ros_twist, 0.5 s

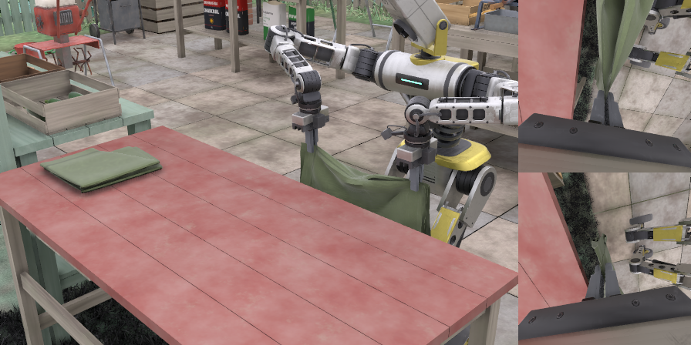R 366 -164 888, -7 1 -100, -100 0 7, 5. L 367 216 887, -6 1 -100, -100 -1 6, 4. Base. Camera 1672 1105 1609, -60 -69 -40, -75 66 -3

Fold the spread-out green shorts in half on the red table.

right_twist: {linear: {x: 0.074, y: 0.013, z: -0.055}, angular: {x: 0.00, y: 0.30, z: 0.00}}
right_gripper: {position: 0.004}
left_twist: {linear: {x: 0.074, y: 0.012, z: -0.053}, angular: {x: 0.01, y: 0.30, z: -0.01}}
left_gripper: {position: 0.000}
cmd_vel: {linear: {x: 0.000, y: 0.000}, angular: {z: 0.000}}
